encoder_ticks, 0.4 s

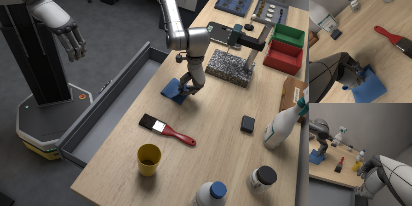R joints 99 19 -70 91 -123 70 -109, 553 231 1179, 12 13 -98, 86 48 17, 32, tips 15 27 134, 25 75 135, 6 75 135, -11 75 131. L joints 33 75 -41 80 75 -71 49, 581 612 941, -34 -32 -88, -71 -53 46, 0, tips 18 -47 133, 27 -60 136, 6 -59 134, -11 -55 131. Torso joints 815. Camera 1122 248 1618, -57 27 -78, 32 94 9
3169,2265,1250,3085,644,2845,805,32,15,27,134,25,75,135,6,75,135,-11,75,131,2427,2898,1578,2963,2906,1236,2609,0,18,-47,133,27,-60,136,6,-59,134,-11,-55,131,815

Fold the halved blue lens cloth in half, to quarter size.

3170,2265,1250,3088,644,2847,807,32,14,27,134,25,75,135,6,75,135,-11,75,131,2466,2856,1567,2868,2938,1200,2544,0,19,-59,128,23,-48,131,6,-59,134,-11,-54,131,815
